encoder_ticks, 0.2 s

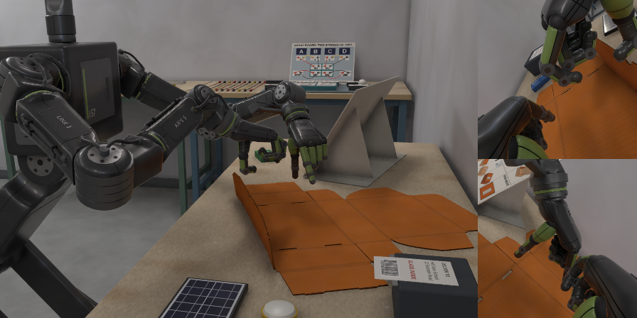R joints 61 36 -65 118 34 -69 47, 505 -39 121, 24 12 -96, 85 46 27, 28, tips 16 17 107, 16 77 107, 6 44 74, -10 40 66, -21 39 60. L joints 56 18 -40 76 70 -71 -32, 585 29 86, 8 -16 -98, -39 90 -18, 70, tips 15 12 123, 15 -103 125, 6 -43 75, -10 -39 68, -21 -39 61. Torso joints 370. Base. Camera 629 -1134 434, -16 95 -25, 99 16 -2
2740,2456,1310,3389,2434,1262,2587,28,16,17,107,16,77,107,6,44,74,-10,40,66,-21,39,60,2680,2250,1589,2907,2841,1245,1682,70,15,12,123,15,-103,125,6,-43,75,-10,-39,68,-21,-39,61,370,0,0,2048

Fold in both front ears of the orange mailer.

2748,2489,1315,3377,2491,1304,2529,28,16,17,107,16,77,107,6,44,74,-10,40,65,-21,39,60,2666,2265,1586,2964,2807,1245,1758,51,15,-3,124,15,-91,125,6,-43,75,-10,-40,66,-22,-39,60,370,0,0,2048
